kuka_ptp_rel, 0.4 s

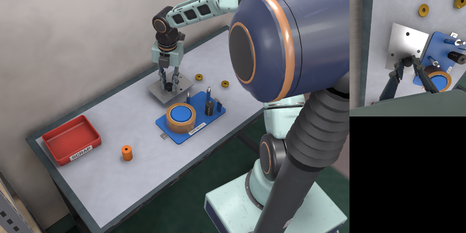R joints 24 52 39 88 -38 54 -107, 588 13 66, 0 -1 -100, -71 -70 1, 26. Torso joints 354. Base. Camera -235 428 997, 56 -30 -77, -47 -88 0

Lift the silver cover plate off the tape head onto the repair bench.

PTP_REL {A1 -1.19, A2 3.01, A3 -1.78, A4 -0.44, A5 -1.47, A6 -2.51, A7 0.83}
GRIP(18.0)
